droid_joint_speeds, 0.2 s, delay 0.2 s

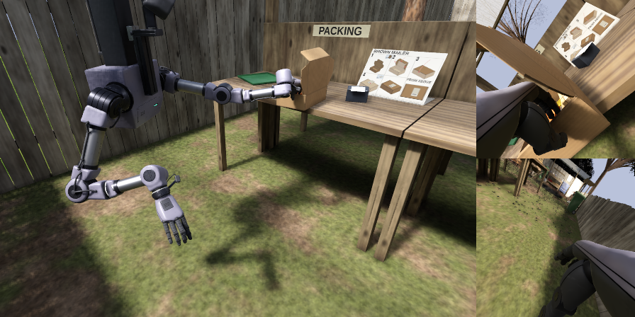R joints -21 26 129 -8 -81 59, 360 -410 650, 7 0 -100, 74 -68 5, 96, tips 15 -12 123, 26 105 124, 5 106 125, -16 106 122, -40 102 103. L joints 73 1 27 -58 -77 58, 740 436 927, 1 46 -89, -47 -78 -41, 34, tips 15 -23 124, 23 -71 125, 5 -71 125, -11 -40 66, -27 -37 59. Torso joints 233. Base. Camera 736 -1064 1332, -19 86 -48, 98 21 -3

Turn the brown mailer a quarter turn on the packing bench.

[0.00, 0.00, 0.00, 0.00, 0.00, 0.00, 0.00, 0.000, 0.000, 0.000, 0.000, 0.000, 0.000, 0.000, 0.000, 0.000, 0.000, 0.000, 0.000, 0.000, 0.000, 0.000, -0.01, 0.00, 0.01, 0.00, 0.00, 0.00, 0.69, 0.000, -0.016, 0.000, 0.001, 0.013, 0.000, 0.000, 0.013, 0.000, 0.000, 0.000, 0.000, 0.000, 0.000, 0.000, 0.000, 0.000, 0.000, 0.00]
